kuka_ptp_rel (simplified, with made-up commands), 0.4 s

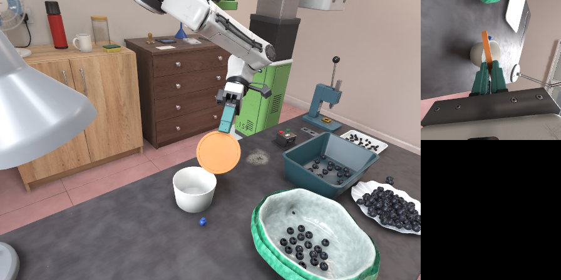R joints -32 105 -115 138 -134 102 48, 499 354 165, 65 44 -62, 49 38 79, 9. Torso joints 335. Camera 937 796 509, -56 -64 -52, -77 63 7

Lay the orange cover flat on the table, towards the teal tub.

PTP_REL {A1 -3.51, A2 -11.41, A3 2.25, A4 2.77, A5 -4.35, A6 7.27, A7 -1.12}
GRIP(6.8)
SET_torso({t1 -1.2})
